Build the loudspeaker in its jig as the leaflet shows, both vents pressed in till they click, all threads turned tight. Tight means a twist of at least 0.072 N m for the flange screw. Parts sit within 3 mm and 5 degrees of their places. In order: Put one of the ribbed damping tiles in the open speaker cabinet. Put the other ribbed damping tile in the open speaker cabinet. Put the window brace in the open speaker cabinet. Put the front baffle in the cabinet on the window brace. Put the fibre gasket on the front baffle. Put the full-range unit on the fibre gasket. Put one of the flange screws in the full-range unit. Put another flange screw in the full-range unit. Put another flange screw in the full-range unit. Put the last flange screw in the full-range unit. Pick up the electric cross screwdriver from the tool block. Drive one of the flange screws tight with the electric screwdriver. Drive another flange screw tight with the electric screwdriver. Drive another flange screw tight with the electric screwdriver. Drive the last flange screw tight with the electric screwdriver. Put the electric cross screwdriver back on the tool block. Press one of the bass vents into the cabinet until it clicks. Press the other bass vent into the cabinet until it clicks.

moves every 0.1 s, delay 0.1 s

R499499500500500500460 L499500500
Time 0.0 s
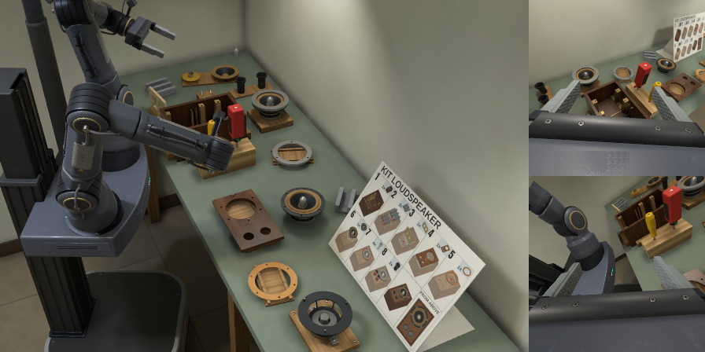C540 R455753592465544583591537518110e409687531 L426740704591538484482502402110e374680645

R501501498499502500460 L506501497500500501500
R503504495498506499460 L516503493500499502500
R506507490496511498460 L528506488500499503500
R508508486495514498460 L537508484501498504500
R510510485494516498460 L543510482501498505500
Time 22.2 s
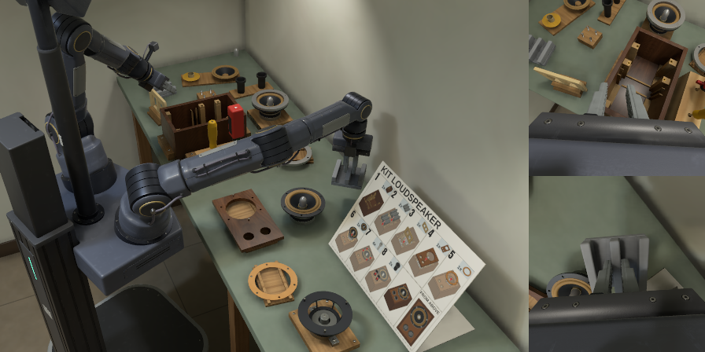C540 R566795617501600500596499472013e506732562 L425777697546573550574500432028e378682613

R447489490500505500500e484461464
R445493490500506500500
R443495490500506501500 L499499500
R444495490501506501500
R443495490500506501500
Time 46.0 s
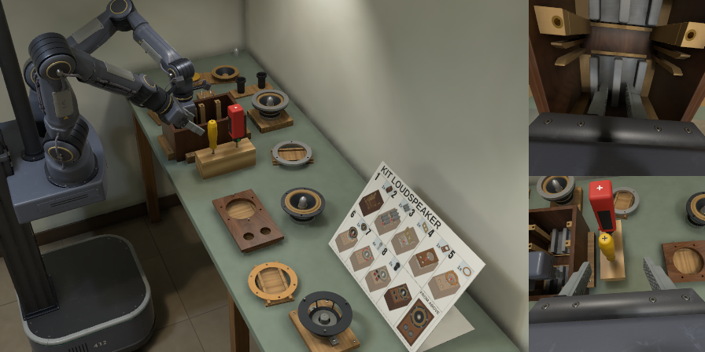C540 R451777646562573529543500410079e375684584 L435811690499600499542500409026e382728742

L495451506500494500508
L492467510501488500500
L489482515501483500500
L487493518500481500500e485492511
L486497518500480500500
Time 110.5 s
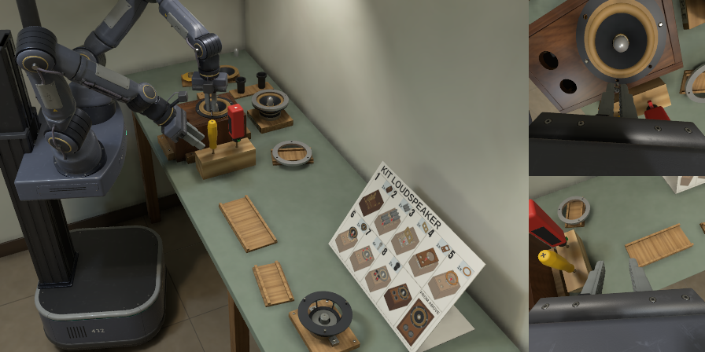C540 R457777622568573508512500401036e363684591 L459789687500600500600500492008e408704740

hold
hold
L498503500
L498507500500500501500
L498509501
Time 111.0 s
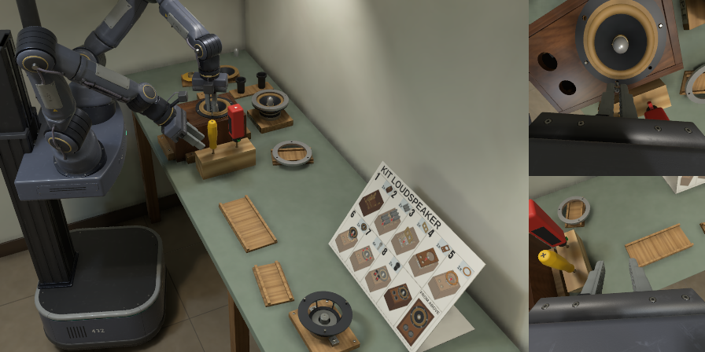C540 R457777622568573508512500401036e363684591 L459791687499600500600501492008e409705740

L499508501
L499508500
L499512500
hold
L498512502
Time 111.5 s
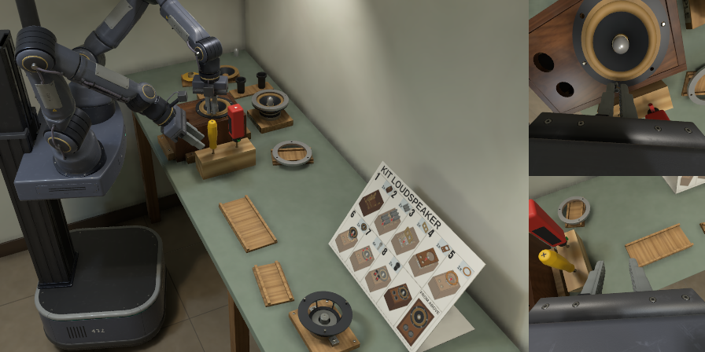C540 R457777622568573508512500401036e364684591 L459794687500600500600500492008e409705740

hold
hold
L498498501500500500512
hold
hold
hold
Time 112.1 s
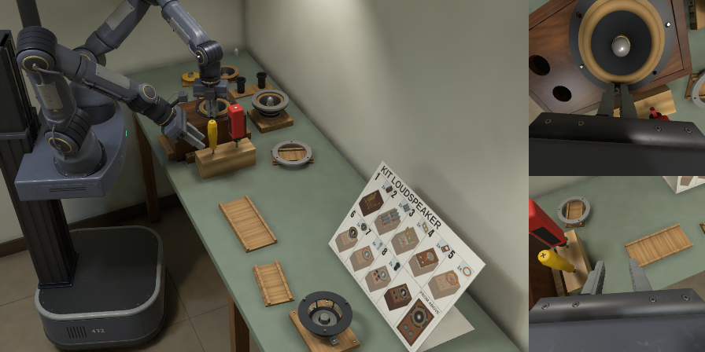C540 R457777622568573508512500401036e363684591 L459796687499600499600501492008e410706740

hold
hold
hold
hold
L499486501
L499474504500502500503
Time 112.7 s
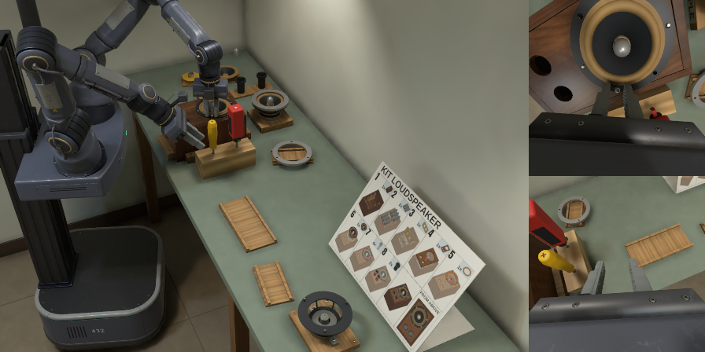C540 R457777622568573508512500401036e363684591 L459795687499600500600501492020e410705740

L498474515500509500500
L497484529501515500500
L497492537500519500500
L497496538500520499500
L497499537500520499500
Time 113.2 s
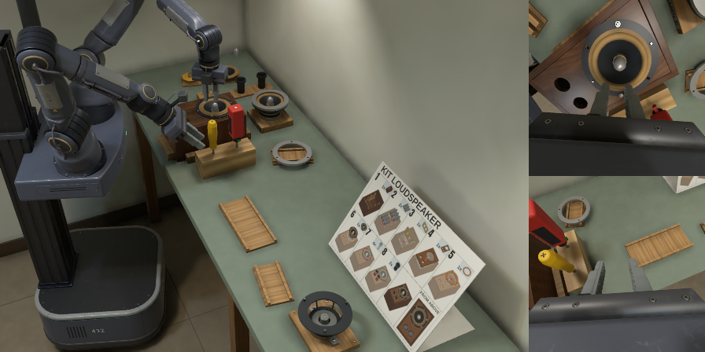C540 R457777622568573508512500401036e363684591 L458786697499600500596501473023e404702747

L497499537500520500500
L496500537500520500500
L496502537500520500500
L496504536500520500500e488504520
L497505537500520500500e489505520
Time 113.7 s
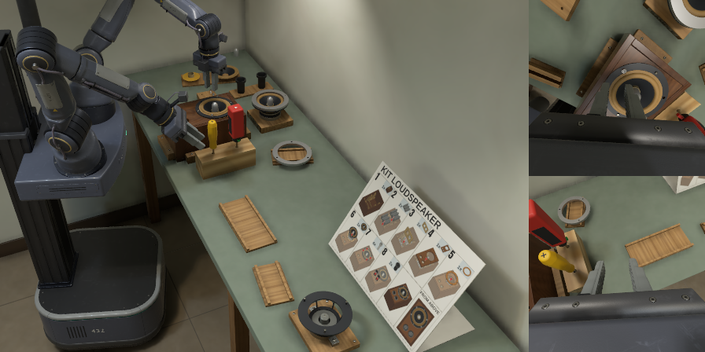C540 R457777622568573508512500401036e363684591 L457787719500600500578500437023e394702760

L497506537501520500500e488505518
L497507537500521500500
L497507536500520500500
L497508538500520499500
L496510537500520499500
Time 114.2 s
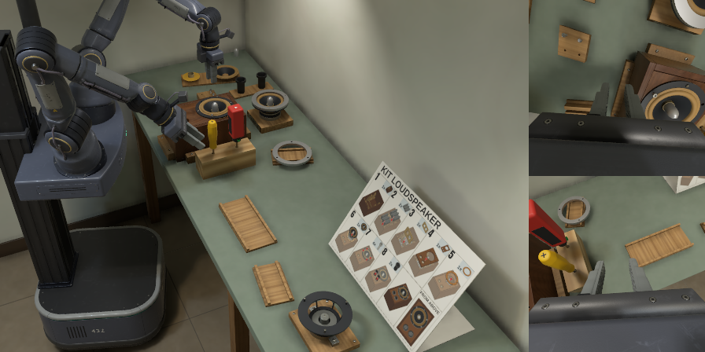C540 R457777622568573508512500401036e363684591 L456790738500600500550500413023e388705769

L496511537500521500500
L497512535500520500500
L497517535500519500500
L497530528500515500500
L498541519501511500500
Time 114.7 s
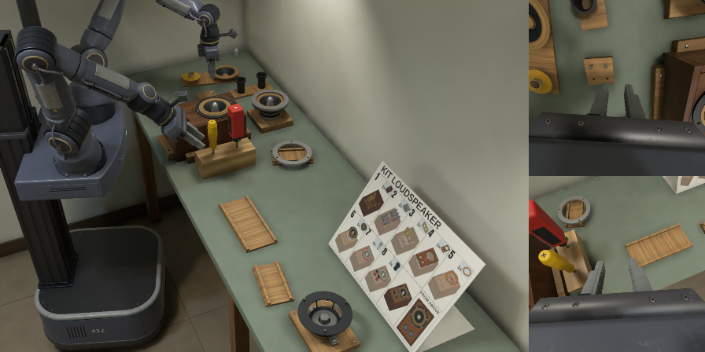C540 R457777622568573508512500401036e363684591 L454797756500600500519500402023e384709776

L499539509
L499529503500502499500
L499514500
hold
L499499499
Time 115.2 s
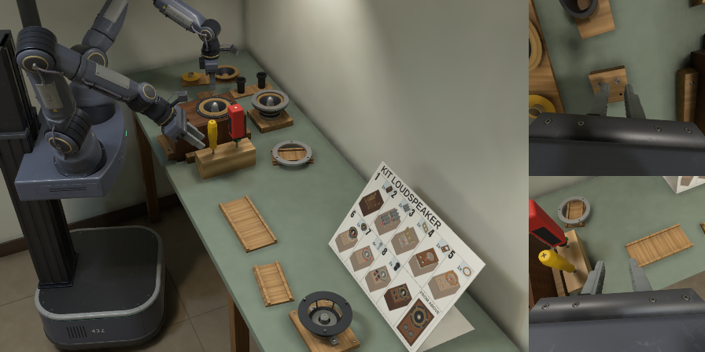C540 R457777622568573508512500401036e363684591 L454814761500600500509500400023e388717780

L499499499
hold
hold
L499499499
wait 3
L500509499
L500518499
L500519499
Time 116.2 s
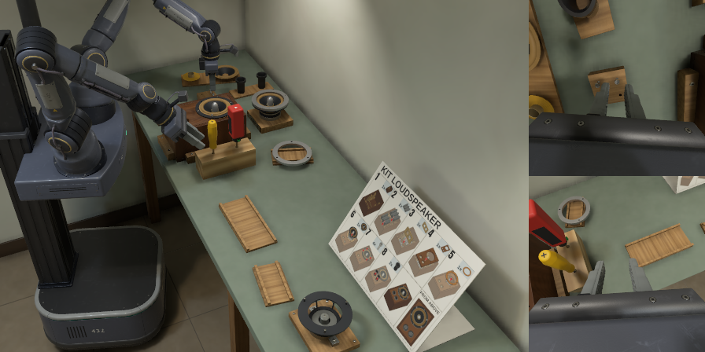C540 R457777622568573508512500401036e363684591 L454815761501600500509500400023e389717781

L499513499
L499506499
L499501500
hold
L499499500500500500477
hold
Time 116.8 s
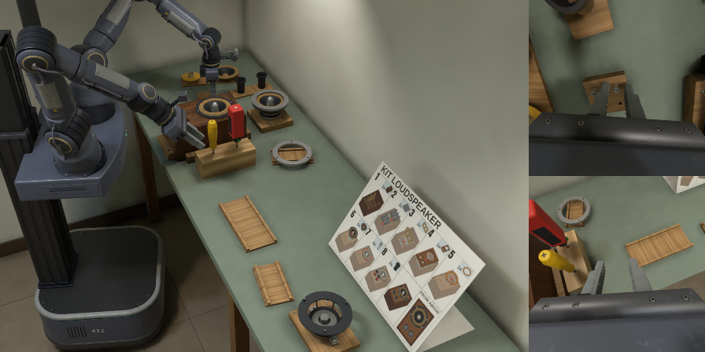C540 R457777622568573508512500401036e363684591 L454821761500600500509500400023e391720781

hold
hold
hold
hold
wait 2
L499486500
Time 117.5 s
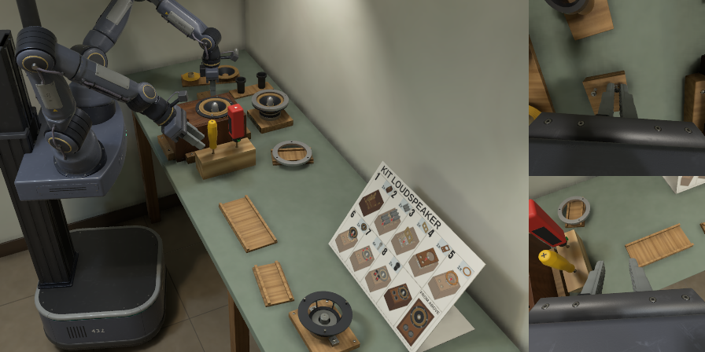C540 R457777622568573508512500401036e363684591 L454821761500600500509500400008e391720781

L499471500
L499457499
L499448497500501500500e485480493
L498447487500505501500
L496454475500510501500
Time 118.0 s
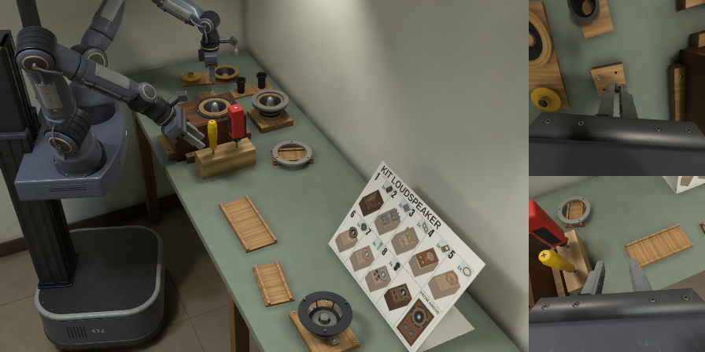C540 R457777622568573508512500401036e363684591 L454800759500600500506500400008e384711778

L495467462500515500500
L493480454500517500500
L493486450500520500500
L493488449500520500500
L493490449500520500500
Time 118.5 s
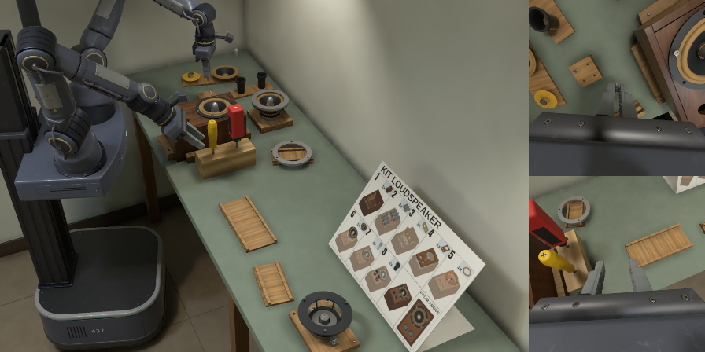C540 R457777622568573508512500401036e363684591 L451788735500600500474500403008e386705771

L493492450500519500500
L493495451499520500500
L493499456499518500500
L495507468500512500500
L497513482500507500500
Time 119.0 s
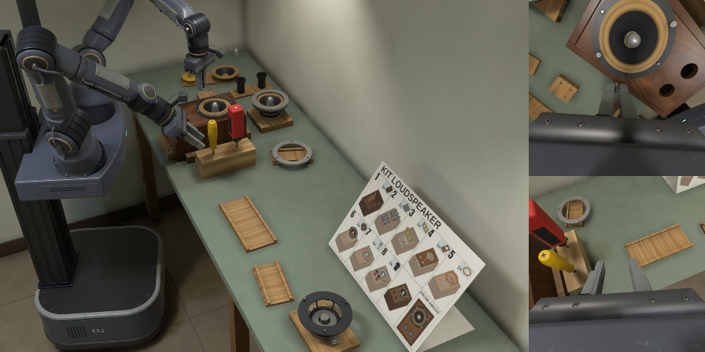C540 R457777622568573508512500401036e363684591 L448787712500600500445500416008e395706765

L498511493
Le503504503
hold
hold
hold
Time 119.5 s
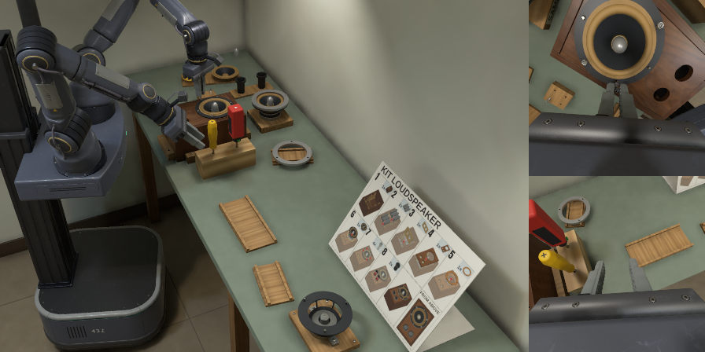C540 R457777622568573508512500401036e363684591 L448790710500600500443500418008e397708765

hold
L500501500499500500500
L500503501498500501500
L500505501
L500506500
L499507499
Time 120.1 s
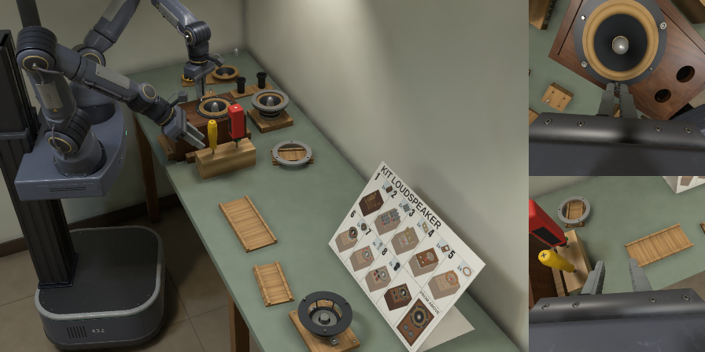C540 R457777622568573508512500401036e363684591 L448792711499600498443498418008e398710766

L499507499
L499507500
L499507500
hold
L499501500
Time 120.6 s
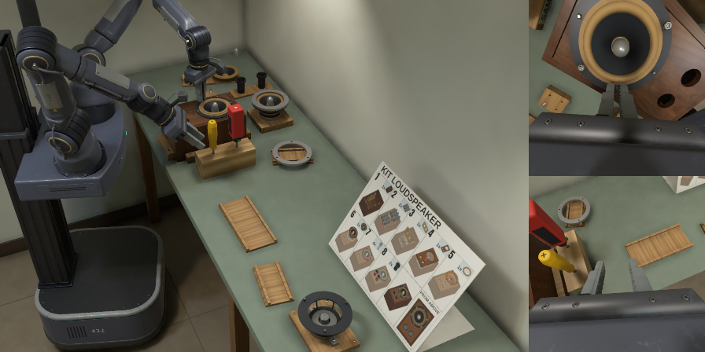C540 R457777622568573508512500401036e363684591 L448796710499600498443498418008e399711766

hold
hold
L499499500500500500512
hold
hold
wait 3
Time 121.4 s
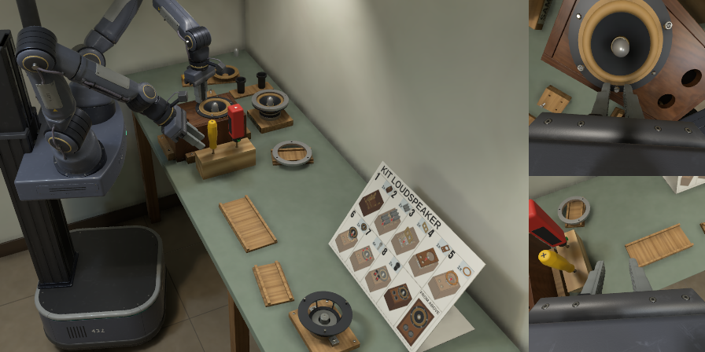C540 R457777622568573508512500401036e363684591 L448796710499600498443498418020e399711766

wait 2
L499489503
L499479509500499500503
L500482525500498500500
L501493542500497500500
L502501551501496500500
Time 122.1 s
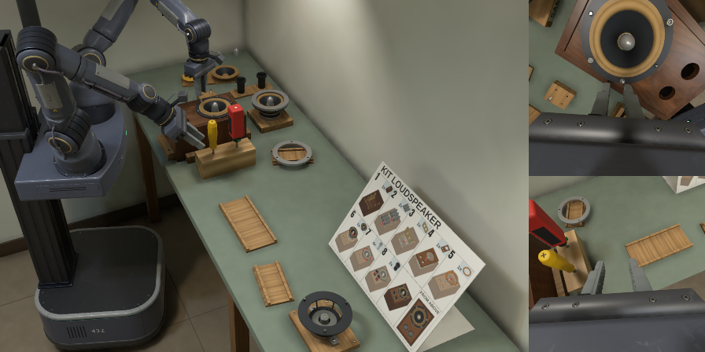C540 R457777622568573508512500401036e363684591 L448790715499600498444498417023e394708768

L502503553501495500500
L502506553501495499500
L502508553501495499500
L501509552501496500500e486508515
L501510553501496500500
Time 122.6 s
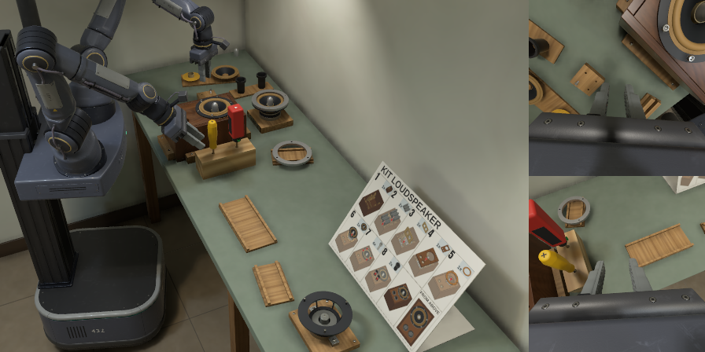C540 R457777622568573508512500401036e363684591 L450793746500600499452499412023e382709778

L501513550500496500500
L502517546500496500500
L501529533501497499500
L501538518
L499537506
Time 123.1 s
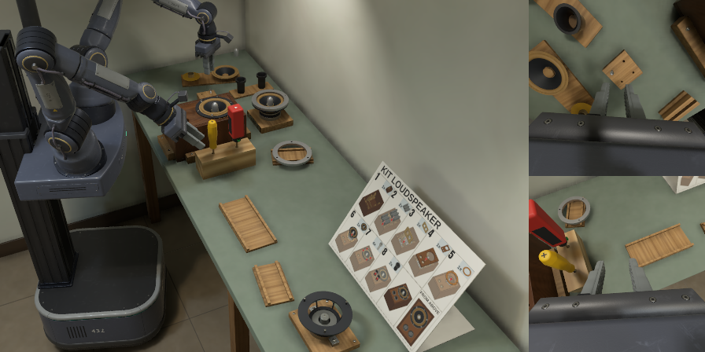C540 R457777622568573508512500401036e363684591 L451804769500600500458500409023e381716784

L499526501
L499513499500500500500
hold
hold
hold
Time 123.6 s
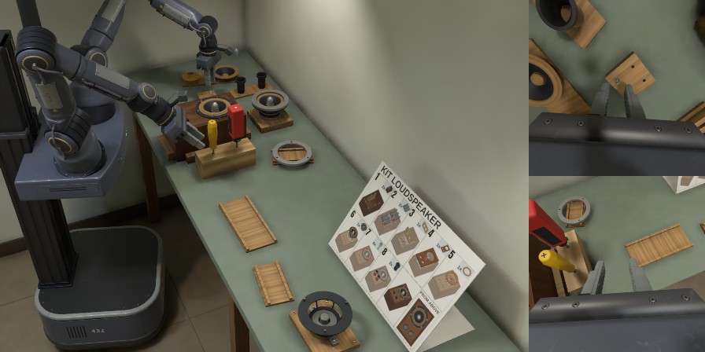C540 R457777622568573508512500401036e363684591 L451814769500600500458500409023e383720786

hold
L499509499
L499518499
L499518499
L499512499
L499506499
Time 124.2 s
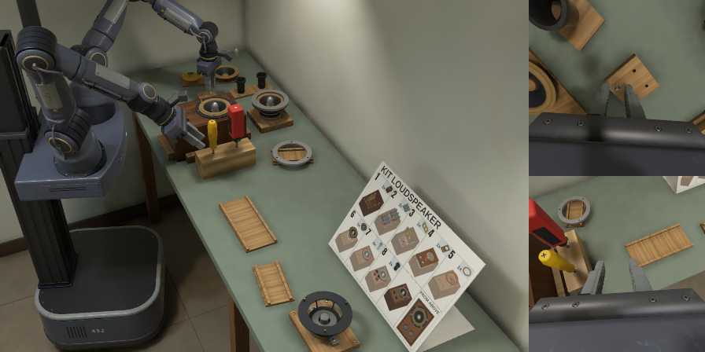C540 R457777622568573508512500401036e363684591 L451821769500600500458500409023e385723787

hold
hold
L499499500500500500477
hold
hold
hold
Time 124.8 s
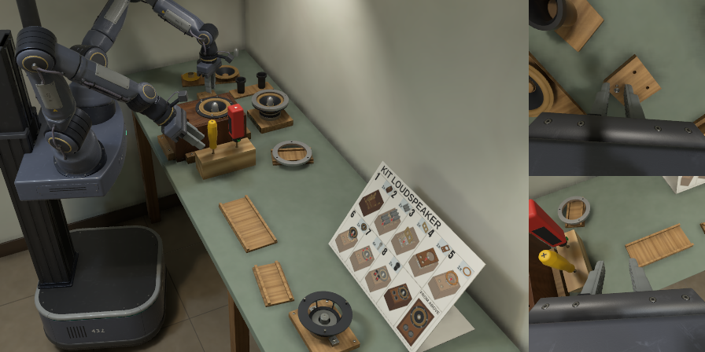C540 R457777622568573508512500401036e363684591 L451821769500600500458500409014e385723787

hold
hold
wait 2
L499486500
L499471500
L499455499
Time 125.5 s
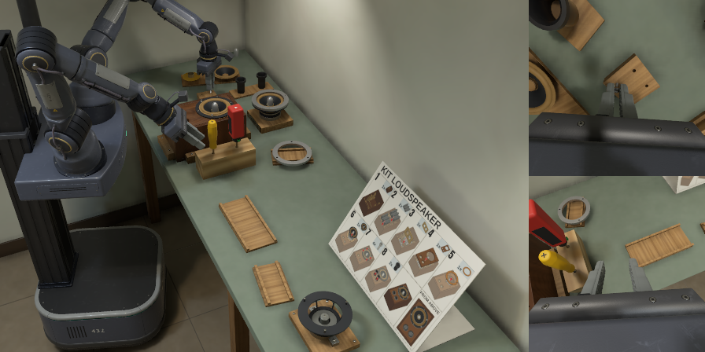C540 R457777622568573508512500401036e363684591 L451816769500600500458500409008e383720786

L500448496
L503447487
L507454474500501500500e500485488
L511467460500503500500
L513481452500503500500
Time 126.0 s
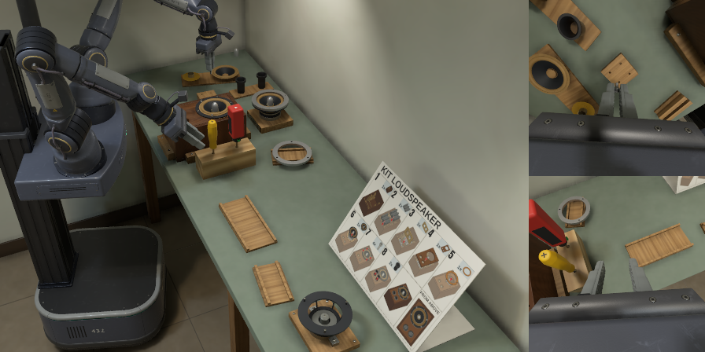C540 R457777622568573508512500401036e363684591 L454792760500600500456500410008e381711780

L515487446500503500500
L515488445500503500500
L515489445500504500500
L514489446500504500500
L515489445500504500500
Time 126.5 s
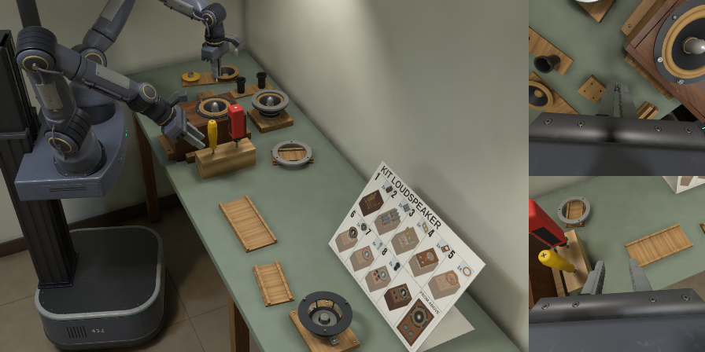C540 R457777622568573508512500401036e363684591 L461786734500600500451500413008e393711772

L515489446500503500500
L514490447499503499500
L514493446499504499500
L514501447500504500500
L513510451500503500500
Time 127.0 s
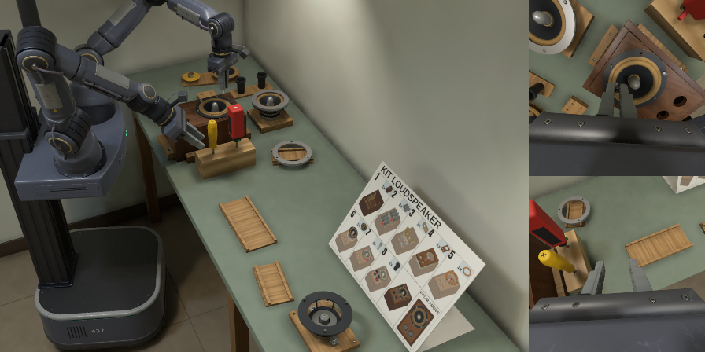C540 R457777622568573508512500401036e363684591 L469782705500600500445500416008e408714758

L509517467
L504519483500501499500
L501513495
hold
hold
